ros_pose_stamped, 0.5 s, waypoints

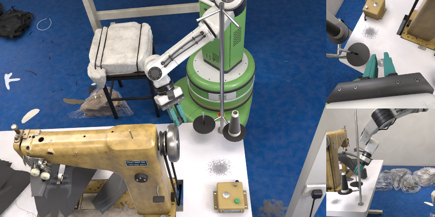R 561 367 159, 11 56 -82, 98 -19 0, 19. Camera 1032 990 1230, -34 -52 -78, -73 67 -13
pose: {position: {x: 0.5612, y: 0.3666, z: 0.1594}, orientation: {x: -0.736, y: -0.606, z: -0.233, w: 0.189}}
gripper: {position: 0.0194}

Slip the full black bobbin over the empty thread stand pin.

pose: {position: {x: 0.4934, y: 0.4003, z: 0.2232}, orientation: {x: -0.645, y: -0.702, z: -0.204, w: 0.224}}
gripper: {position: 0.0001}
